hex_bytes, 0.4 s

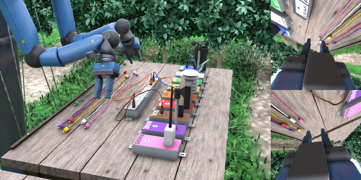R -116 452 1191, -10 84 -53, 85 -20 -48, 36. L 6 453 1728, 29 84 47, -96 28 9, 36. Base. Camera 582, 0 34 94, 100 -1 0

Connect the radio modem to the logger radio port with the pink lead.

7F160A9BF86D52A6559E058F8A4B5C760516A3C9E0800800800
